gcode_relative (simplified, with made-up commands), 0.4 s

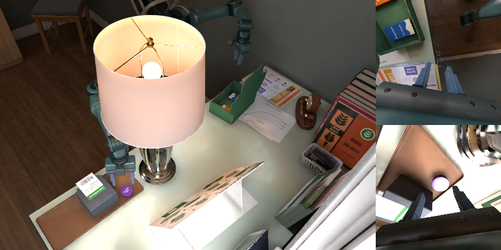R 515 -644 76, 15 -13 -98, 65 76 -1, 63. L 438 253 163, -1 -1 -100, -88 47 0, 34. Base. Camera 1081 -971 1136, -41 52 -75, 75 66 5

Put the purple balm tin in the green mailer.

T1 G91 G1 X8.3 Y0.2 Z-24.9 A0.8 B-0.8 C1.0 S63.3
